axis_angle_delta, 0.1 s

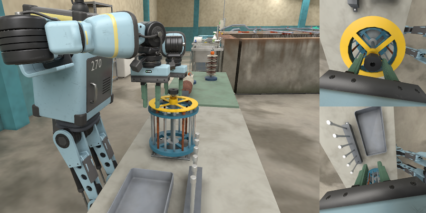R 396 -307 341, 0 0 -100, -100 -1 0, 28. L 420 2 290, 0 0 -100, -99 16 0, 53. Base. Camera 560 -950 571, -20 92 -34, 98 20 -1

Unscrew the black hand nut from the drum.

right position: 0.0 0.0 0.0; rotation: -0.43 0.40 -0.81 0.2
left position: 0.0 0.0 0.0; rotation: 0.00 0.00 -1.00 19.7
base: 0.0 0.0 0.0
